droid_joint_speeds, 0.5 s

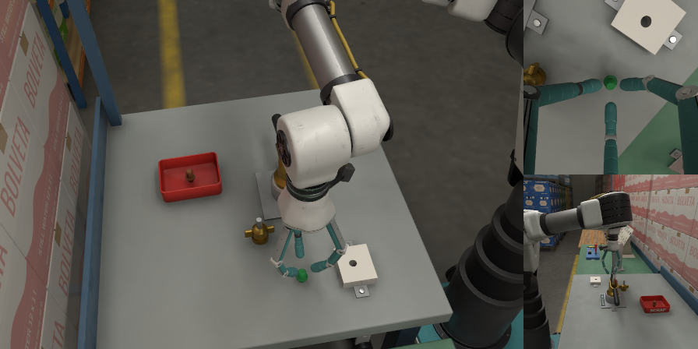R joints 110 21 -106 120 98 -74 6, 464 41 58, 0 0 -100, 0 100 0, 26, tips 0 -19 199, 17 10 200, -17 10 199. Torso joints 309. Camera 596 476 814, -10 -64 -76, -98 20 -3

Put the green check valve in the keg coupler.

[-0.08, -0.02, -0.06, -0.01, -0.11, 0.05, 0.02, 0.85, 0.000, 0.002, 0.000, -0.002, -0.003, 0.000, 0.000, 0.000, 0.000, 0.000]
